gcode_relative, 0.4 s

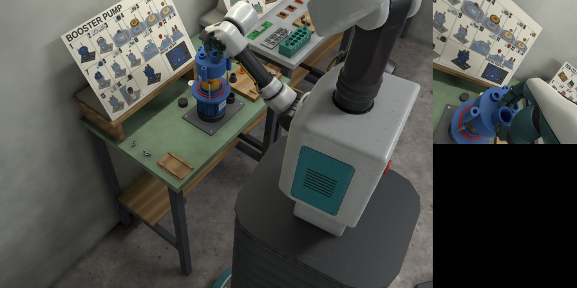R 470 -341 1064, 3 -3 -100, 89 -45 4, 24, tips 15 29 124, 23 67 125, 7 68 125, -10 42 56, -22 42 51. Base. Camera -74 542 1898, 33 -54 -77, -86 -52 0

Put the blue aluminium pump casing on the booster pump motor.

G91 G1 X-2.1 Y-5.5 Z-2.0 A0.1 B-0.2 C13.1 S9.0
M100 (thumb) 1.2 -0.2 0.8
M100 (middle) -0.4 -1.1 0.1
